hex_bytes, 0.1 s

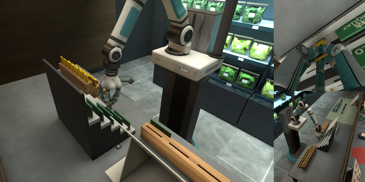R -120 535 720, -7 99 -7, -73 -10 -67, 11, tips 0 -8 146, 11 -3 147, 9 14 147, -8 14 147, -11 -3 147. Base. Camera 627, 2 55 84, 100 -3 0

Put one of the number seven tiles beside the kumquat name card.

7FE8018147FB80E801FFF800800800800800800800800800800800800800800800800800800
